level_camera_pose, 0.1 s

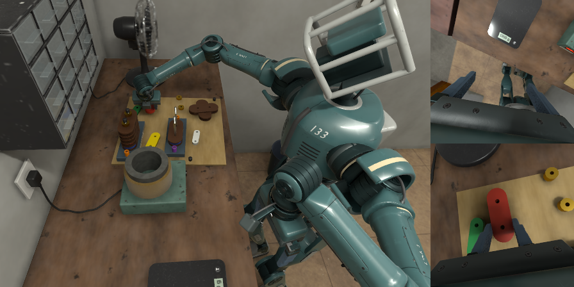R -244 807 981, -4 88 47, 100 0 8, 43. L 158 569 274, 0 100 1, -30 -1 95, 110. Base. Camera 1747, 5 72 69, 100 -6 0
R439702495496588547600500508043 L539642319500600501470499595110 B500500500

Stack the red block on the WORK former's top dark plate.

R444693489496588547600500507033 L540642318
